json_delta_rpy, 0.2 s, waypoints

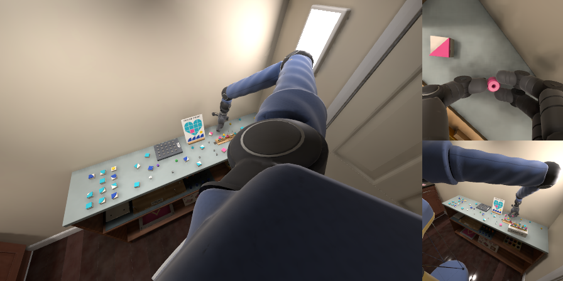R 509 -888 19, 16 -2 -99, 23 -97 6, 10, tips 0 -19 158, 15 14 160, -15 14 160. Base. Head -58 48. Camera 96 -80 878, 35 -57 -75, -85 -52 0

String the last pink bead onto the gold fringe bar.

{"arm": {"position": {"x": -25.7, "y": 0.2, "z": 32.9}, "rotation": {"roll": 0.2, "pitch": 0.7, "yaw": 2.5}, "grip": 0.04, "thumb": {"thumb_x": 0.0, "thumb_y": 1.6, "thumb_z": -0.7}, "index": {"index_x": 0.0, "index_y": -2.0, "index_z": -1.0}, "middle": {"middle_x": 0.0, "middle_y": -2.9, "middle_z": -1.1}}, "base": {"forward": 0.1, "left": 0.0, "turn_left": 0.0}}
